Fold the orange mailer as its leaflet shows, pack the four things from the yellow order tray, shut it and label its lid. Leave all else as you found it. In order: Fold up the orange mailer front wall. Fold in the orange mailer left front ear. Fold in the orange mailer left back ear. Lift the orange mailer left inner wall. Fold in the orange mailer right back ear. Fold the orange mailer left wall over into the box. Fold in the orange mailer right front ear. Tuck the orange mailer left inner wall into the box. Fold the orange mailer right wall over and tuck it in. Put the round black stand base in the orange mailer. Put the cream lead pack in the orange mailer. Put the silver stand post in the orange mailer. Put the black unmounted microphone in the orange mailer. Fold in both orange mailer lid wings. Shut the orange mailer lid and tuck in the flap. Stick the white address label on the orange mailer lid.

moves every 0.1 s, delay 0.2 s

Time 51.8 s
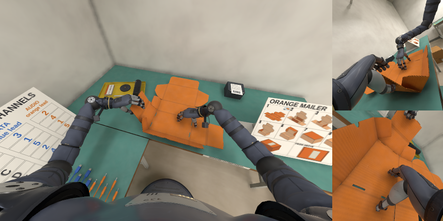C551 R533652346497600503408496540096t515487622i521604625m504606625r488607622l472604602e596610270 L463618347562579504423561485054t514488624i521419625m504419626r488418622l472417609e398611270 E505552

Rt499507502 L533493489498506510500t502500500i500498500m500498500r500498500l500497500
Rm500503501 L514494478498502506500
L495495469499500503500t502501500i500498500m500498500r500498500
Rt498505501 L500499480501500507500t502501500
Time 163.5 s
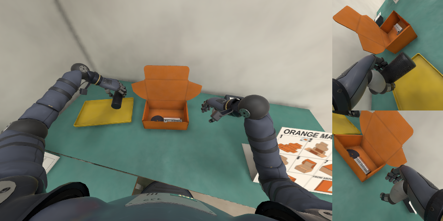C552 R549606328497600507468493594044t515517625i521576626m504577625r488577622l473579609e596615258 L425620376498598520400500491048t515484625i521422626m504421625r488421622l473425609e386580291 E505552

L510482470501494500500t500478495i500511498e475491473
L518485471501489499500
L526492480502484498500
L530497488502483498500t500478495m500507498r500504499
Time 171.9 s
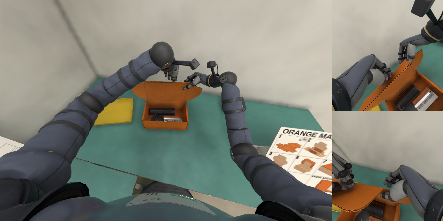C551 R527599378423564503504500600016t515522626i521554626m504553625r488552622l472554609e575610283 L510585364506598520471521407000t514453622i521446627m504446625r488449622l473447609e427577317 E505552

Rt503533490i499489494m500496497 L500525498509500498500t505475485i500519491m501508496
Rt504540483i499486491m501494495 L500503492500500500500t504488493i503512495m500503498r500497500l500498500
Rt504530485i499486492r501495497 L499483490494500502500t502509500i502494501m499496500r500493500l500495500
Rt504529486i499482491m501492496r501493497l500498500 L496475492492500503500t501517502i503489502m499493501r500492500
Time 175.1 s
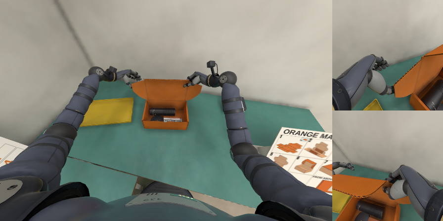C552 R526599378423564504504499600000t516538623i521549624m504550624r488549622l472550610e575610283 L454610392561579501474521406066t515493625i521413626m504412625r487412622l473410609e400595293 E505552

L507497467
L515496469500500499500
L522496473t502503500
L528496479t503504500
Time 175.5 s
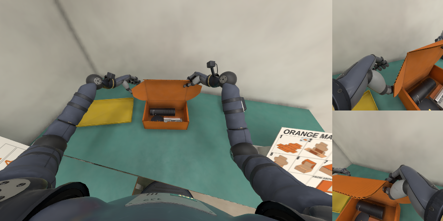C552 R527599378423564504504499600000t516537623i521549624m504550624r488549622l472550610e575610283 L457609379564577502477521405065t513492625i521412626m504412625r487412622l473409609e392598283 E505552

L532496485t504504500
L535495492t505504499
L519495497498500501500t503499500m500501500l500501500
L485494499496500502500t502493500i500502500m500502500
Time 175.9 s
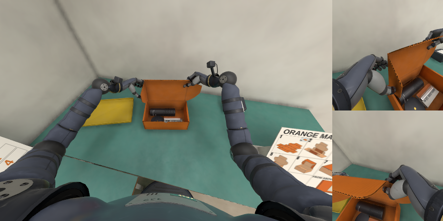C552 R527599378423564504504499600000t516537623i521549624m504550624r488549622l472550610e575610283 L470607372565576501477521405068t513496624i521412626m504412625r487412622l473409609e394600282 E505552

L459492498496501504500t502487501i500505500m500504500r500501500
L450488494498501506500t501488500i500506500
L456489488501502509500t500503500i500499500m500499500l500501501
L467494482502503511500i500497500m500498500r500501500
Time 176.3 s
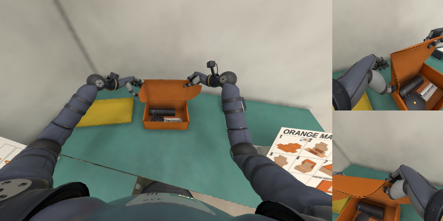C552 R527599378423564504504499600000t516537623i521549624m504550624r488549622l472550610e575610283 L457604371560580497475515404054t515485625i521417626m504416625r488412622l473410609e388594281 E505552

L481502475502505513500t500507500i500498500m500499500r500502500l500502501
L496510467503506515500l499500500
L507516461503507516500t500498500i500500499r500502500l500502500
L512518459503507516500t500493500i500502500m500502500
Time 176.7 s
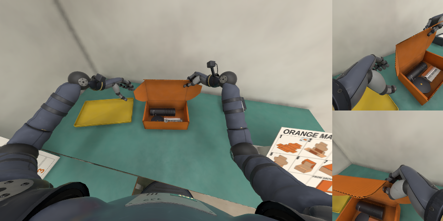C552 R527599378423564504504499600000t516537623i521549624m504550624r488549622l472550610e575610283 L447605360543590498466514407062t515492625i521415626m504414625r488414622l473412610e378588273 E505552

L515520463503507516500t500499500i501500500m500501500
L521523471502507517500i500501500m500501500l499498499
L526524478501507517500t500502500i500501500m500501500r500501500l499498499
L528524481501508516500l499497499
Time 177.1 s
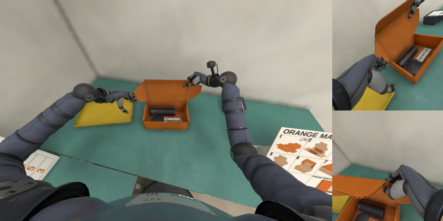C551 R527599378423564504504499600000t516537623i521549624m504550624r488549622l472550610e575610283 L453615344518598499454508412059t515489625i521416625m504416625r488415622l474417611e376588270 E505552

L523522485501506513500
L511519492501503507500
L502516498
L499515500
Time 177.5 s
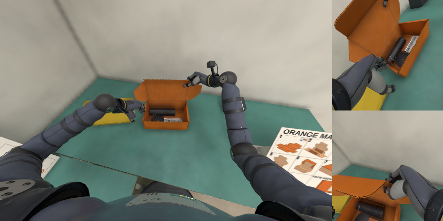C552 R527599378423564504504499600000t516537623i521549624m504550624r488549622l472550610e575610283 L462624338500600500446500416058t515490625i521417625m504416626r488416622l474418611e383594274 E505552

Rt503529486i498482490 L499512500
L499508499
hold
hold
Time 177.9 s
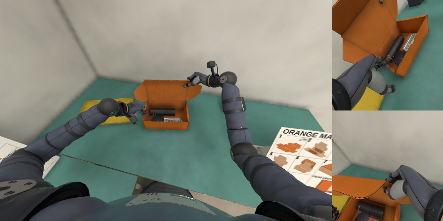C551 R527600378423564504504499600000t516537623i520549624m504550624r488549622l472550610e575610283 L462627339501600502446502416058t515490625i521417625m504416626r488416622l474418611e383595273 E505552

hold
hold
Li501498501
R500499502
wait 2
L499508499
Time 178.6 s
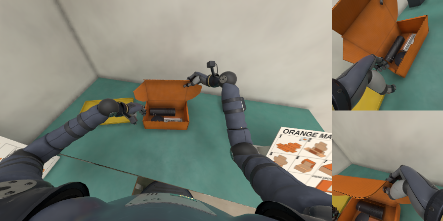C551 R527599378423564504504499600000t515537623i520549624m504550624r488549622l472550610e575610283 L462627339501600502446503416058t515490625i521418625m504416626r488416622l474418611e383595273 E505552

Rt502523491i499486493m501494497r501494497
R500498500499499500500t501509497i500494498m500498499r500498499 Li501497500
R500497498499498500500t500499500i499501500m500501500r500501500l500501500
Rt500499500i499502500m499502500r500502500l500502500
R502498500t500501500i499500500m500500499r501500500l500501500
R508493501t501500500i500501500m500501500r500501500l500502500 Li501497501
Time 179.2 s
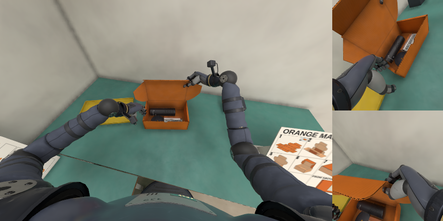C551 R527599377423564502502500600001t515535624i521550625m504551624r487550622l472550610e576609284 L462627339501600502446503416058t515490625i521418625m504416626r488416622l474418611e383595273 E505552

R516487501t500498499i500503499m500503500r500503500l500504500
R521484501t500490500i500514501m500513501r500516500l500516500
R522484501t500496500i500507501m500507501r500510500l500510500
R521484501t500491501i500512501m500512501r500513500l500510500
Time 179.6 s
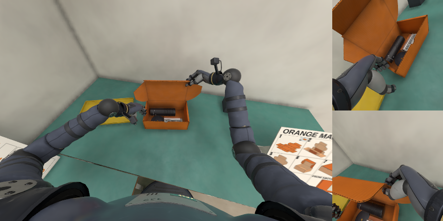C551 R531594377423564502503500600004t515533623i520553624m504553624r487553622l472554609e579607285 L462627339501600502446503416058t515490625i521417625m504416626r488416622l474418611e383595273 E505552

R520484502t500499501i500505500m500505501r500505499l501506500
R519492507502498497500t500495500i501509500m500509500r500508499l501509500 Li500496500
R517501514504496495500t500501500i501503500m500503500r500502500l500504500
R517506518505495494500t500495500i500506500m500507500r500506500l500507500
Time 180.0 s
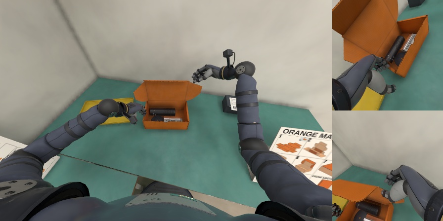C551 R540587377424564502502499600025t515526625i520565625m504565625r487567622l472568610e584603287 L462627339501600502446503416058t515490625i521417626m504416626r488416622l474418611e383595273 E505552

R516506519505495494500t500498500i500503500m500503500r500502500l500503500
R516506519505495494500t500494500i500506500m500506500r500506500l500506499
R515507517506495494500t500497500i500502500m500502500r500502500l500502499
R508513512505495494500t500494500i500505500m500505500r500505500l500505500
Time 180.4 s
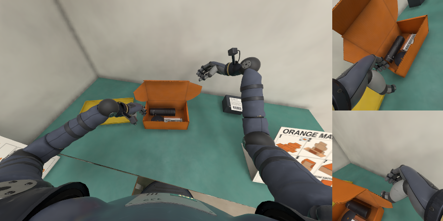C551 R548589384429571501494492600034t515523624i521571625m504572625r487572622l473574610e586597291 L462627339501600502446503416058t515490625i521417625m504416626r488416622l474418611e383595273 E505552

R499520507504496495500t500497500i500503500m500502500r500503500l500502500
R495524504504497496500t500495500i500505500m500505500r500505500l500505500
R494525503505497496500t500497500i500502500m500502500r500503500l500502500 Li501496501
R494524503505497496500t500495500i500504500m500505500r500504500l500504500
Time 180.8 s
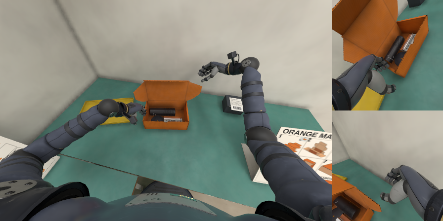C551 R551596389435576502486485598044t515517624i521576625m504576625r487577622l473579609e585597292 L462627339501600502446503416058t515490625i521417625m504416626r488416622l474418611e383595273 E505552

R494524503504497496500t500497500m500502500
R495524503504497495500t500496500i500505500m500504500r500504500l500504500
R495523502504497496500i500503500
R497516500501499500500t500495500i500505500m500505500r500505500l500505500 Li501496500
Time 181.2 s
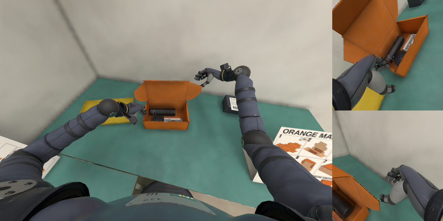C551 R548606389440580504480480596053t515513624i521580625m504581625r487581622l472583609e583600290 L462627339501600502446503416058t515490625i521417626m504416626r488416622l474418611e383595273 E505552

R500508498499502504500t500497500i500502500m500503500r500503500l500502500
R501504494498504506500t500495500i500504500m500505500r500504500l501500500
R500502491497503506500r500503500l501501500
R497498483l500501500
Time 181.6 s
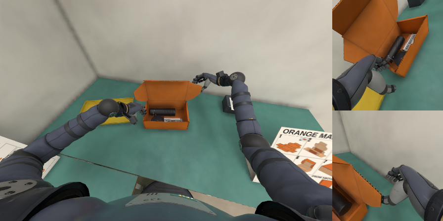C551 R547612388439579506481478596061t515509624i521585625m504585625r487586622l472588609e583604287 L462627339501600502446503416058t515490625i521417625m504416626r488416622l474417611e383595273 E505552

R494495475499501501500t501498500l500501500
R490494472l500501500 Li501496500
R485493474
R480493478t502497500
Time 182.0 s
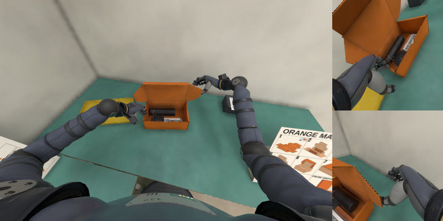C551 R546610379436576506484479597065t514507624i521587625m504588625r487588622l473589609e585610279 L462627339501600502446503416058t515490625i521417625m504416626r488416622l473417611e383595273 E505552

R475494481t503496500 L498506499i501495501
R472494486t504496500 L490497497497497498500
R471494491 L479486496497494493500t500501500m500499500r500499500l499496499
R480495495t505497500 L467480498498493488500i500500499
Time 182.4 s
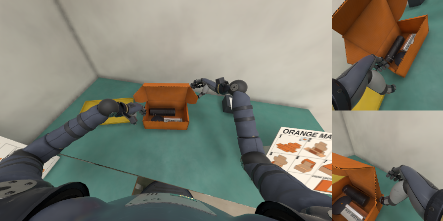C551 R536607370436577506484479597066t513506624i521587625m504588625r487588622l473590609e583614274 L461627338501600501447502416059t515490625i521415626m504416626r488416622l473417611e381594271 E505552

R492497497 L459482501498492485500t500502500i499502500l499495498
Rt504499500 L466485510498492484500i499502500m500499500r500499500
Rt503500500 L478487520498493484500t500502500m500498500r500498500
Rt503501500 L485488526497493483500l499495499
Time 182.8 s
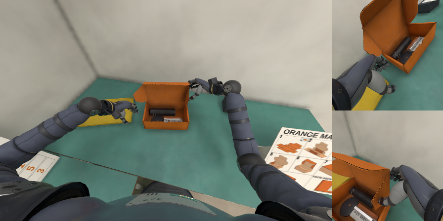C551 R530605368436577506484479597069t515504624i521587625m504588625r487588622l473590609e581614274 L448620338520598499457508410061t515491625i521414626m504416625r488415622l473416611e369580260 E505552

L487489528497493483500t500502500i500499500m500498500r500498500
Rt501502500 L494487535497494484500
L502485542497495484500t500502500i500498500m500498500r500498500l500497499
Rt501502500 L509485545498496486500m500499500
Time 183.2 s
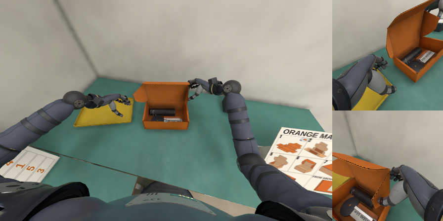C552 R530605367436576505484480597069t517504624i521587625m504588625r487588622l473590609e581614274 L442614350544590499470513406064t515492625i521414626m504414625r488413622l473412610e370582262 E505552

Rt501502500 L514487544499497488500
L523491540502498491500
Rt500502500 L531495534504499495500
L529498514504499498500
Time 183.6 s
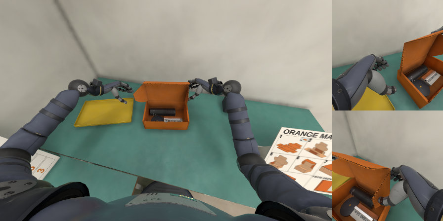C552 R530605367436576505484480597067t517505624i521587625m504588625r487588622l473590609e581614274 L447607369562578499478516404067t515494625i521412626m504412625r487412622l473411609e382592276 E505552

Rt499502501 L522500492
L519500483
L520499484
L524499489
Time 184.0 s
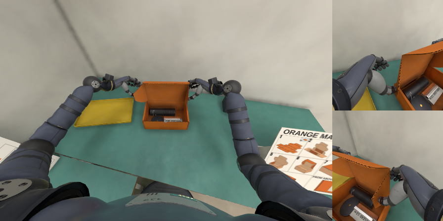C552 R530605367436576505484480597067t515506624i521587625m504588625r487588622l473590609e581614274 L459606372564577502479521404067t514494625i521412626m504412625r488411622l473411609e386595279 E505552

Rt501500500 L525499493t501501500
L516499496t502501500
hold
L501500499
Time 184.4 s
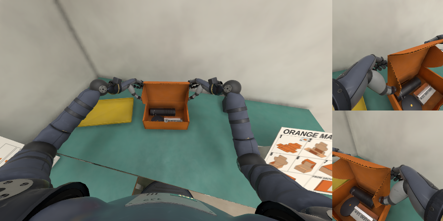C552 R530605367436576505484480597066t515506625i521587625m504588625r487588622l473590609e581614274 L469606368564576502479521404067t513494625i521412626m504412625r488411622l473411609e389597280 E505552

hold
Lt503501500
Rt502500499
R500501499
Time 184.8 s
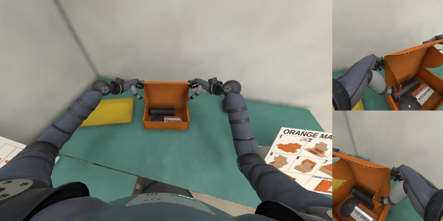C552 R530605368436576505484480597066t514506625i521587625m504588625r487588622l473590609e581614274 L469606368564576502479521405067t514494624i521412626m504412625r488411622l473411609e389597280 E505552

hold
hold
hold
R500503491501499498500 L501501494501501502500t502500500
R500506483502498496500t501500501 L502504488502503504500
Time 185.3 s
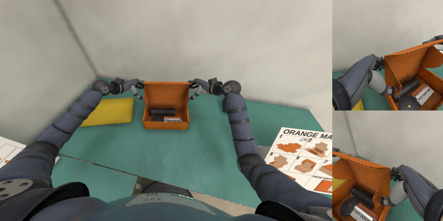C552 R530606367436576505484480597066t515506624i521587625m504588625r487588622l473590609e581614274 L469606368564576502479521405068t515495624i521412626m504412625r488411622l473411609e389597280 E505552

R500510480502498497500 L501509484
R500514481 L500514482
R499518484 L500518483t502499500
R499520486t502499500 L500520486500500500500
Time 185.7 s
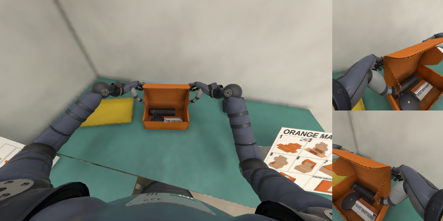C552 R530609361439579506481478596068t515506624i521590625m504588625r487588622l473590609e583618267 L470609363562579502476522406068t515495624i521411626m504412625r488411622l473411609e386597276 E505552

R500522489i499497500 L499523489t501498500i500500499r500503500l499501500
R501522492t501503500r500495500l500496500 L499523491t500494500i500502500m500503500r500504500l499502500
R500515495t501508500i500495500m500497500e496506491 L500515495t500489500i500504500m500504500
R500507498 L500507498t500493500i500502501
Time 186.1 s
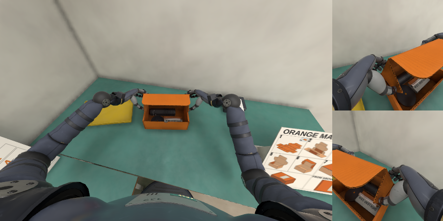C551 R530618356439579506481477595070t515505624i521589625m504590625r487588622l473590609e583621260 L469617358562579503476523406069t515494624i521411625m505410625r488413622l473414610e385599270 E505552

Rt501506500 Lt501497500
Rt501503500i500499500 Lt501501500i500499500m499503500
Rt501501500 L498499501498500501500m499502500
R500499499501497495500t501499500i500500501r500501500l500501500 L488484502496499505500t502502500l499496499
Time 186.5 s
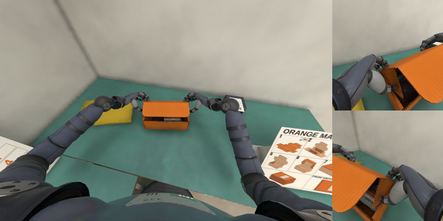C551 R530620355438579506481477595063t514510624i521586625m504589625r487584622l473586609e583622259 L469619357562579503476523406062t514489624i521412626m505411625r488415622l473417611e385600269 E505552

R499497497503494490500t501496500i500502500m500499500r500504500l500503500 L479467503494497509500t502502500i500501500r500499500l499495499
R499495495504492489500t501494500i500502500m499500500r500506500l500503500 L482462497496495513500t501503500m500502500r500498500
R499495494504492489500t500494500i500503500m500501500r500506500l500502500 L493465487499495515500t500501500i500503500m500502500r500499500
R499494494505492488500l500501500 L502467481502495516500l500497499
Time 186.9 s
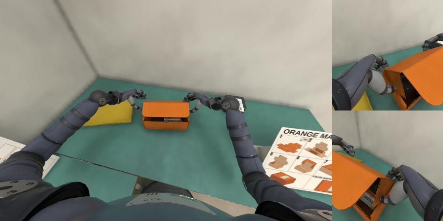C552 R530619354446584505473476593066t515508624i521588625m504590625r487586622l473588609e585620260 L463611357554584500476515404064t515491624i521412626m504413625r488415622l473414610e381592273 E505552

R500495494504492489500l500502500 L506470479504495517500t500499500i500502500m500502500r500501500l500501499
R500497497502495494500l500503499 L510474477504495516500t500496500m500501500
L516479476503496515500t500491500i500502500m500502500r500502500l500502500
Ri500497500m500499501 L528491474502497512500t500498500i500501500m500501500l499499499
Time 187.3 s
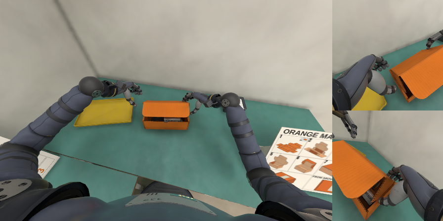C552 R531617352460591505459476588073t515504624i521593625m504591625r487591622l473591609e588617264 L463597349532595507481514403062t515491624i521415626m504415625r488414622l473414610e382587281 E505552

R500500499500500500500m500498501 L539501473502498510500t500494500i500504500m500503500r500502500l499498498
Ri500496500 L544506472501499509500t500503500i500501500m500502500l499497498
Ri500496500 L545507471501499508500t500502500i500501500r500502500l499497498
Ri500496500 L544507471501499508500r500501500l500500499e555507532
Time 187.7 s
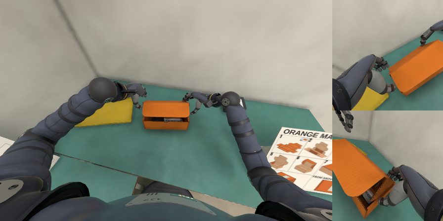C552 R531617351460592506458476588073t515503624i521592625m504591626r487591622l473591609e589617264 L475595337514598512484514402053t515485624i521418626m504417625r488416622l473416610e397591295 E505552

Ri500496500 L540508473501499508500l500501500e554504526
Ri500495500m501498499 L525516482501500505500e530506510
Ri500495501 L508524491
Ri500495501 L499528497502500500500
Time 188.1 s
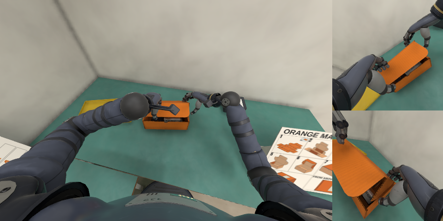C552 R530617351460591506458476588073t515503624i521592625m504591626r487591622l473591609e588617263 L493599325503599514484514402055t515488624i521418626m504418625r488418622l473416609e417594304 E505552

L498528501505500499500
Rm499500500 L499527505509500498500
L500526509512500498500
L500524514514500498500
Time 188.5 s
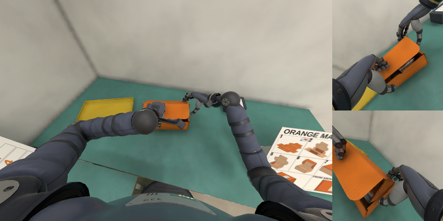C552 R531617351460591505458477588071t515503624i521589626m505589625r487591622l473591609e589617264 L493610325503598520484520403055t515488624i521418626m504418625r488418622l473416609e412599298 E505552

Ri501500500m500501500 L500522517513500498500
Ri500502500 L499514512508500499500m499498501
Ri500503500 L499507506m499497501
L500503504499500500500m499496501
